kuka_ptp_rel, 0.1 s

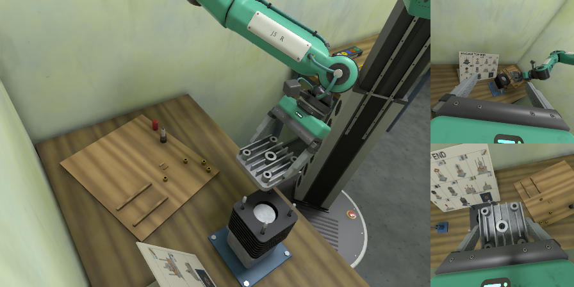R joints 34 58 -77 128 14 -93 -69, 430 -315 278, 44 -35 -83, -62 -78 0, 100. L joints 26 33 -21 113 -88 66 -24, 557 101 521, 18 -92 -34, -91 -29 29, 110. Torso joints 933. Camera 889 -359 754, -68 -12 -72, -29 95 11

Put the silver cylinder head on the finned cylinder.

R: PTP_REL {A1 -0.08, A2 -0.32, A3 -0.16, A4 -0.13, A5 -0.51, A6 -0.02, A7 0.02}
R: GRIP(92.0)
